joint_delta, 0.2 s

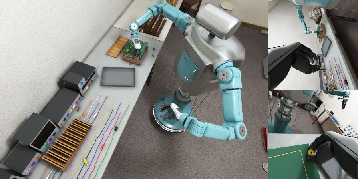R joints 93 80 -109 98 126 -61 -88, 377 -373 129, 0 0 -100, 3 100 0, 17, tips 14 28 124, 24 60 125, 7 61 125. L joints 27 61 -1 107 114 -73 -94, 468 293 301, 60 -33 -73, 25 94 -21, 15, tips 15 -32 125, 24 -62 125, 6 -62 126. Torso joints 325. Base. Camera 778 594 1110, -22 -51 -83, -95 31 5

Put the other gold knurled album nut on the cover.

R489566503581434633700486t503512497i499495499m499494498 L501500499500500500500500t500500501i500500500m500500500 B500500500
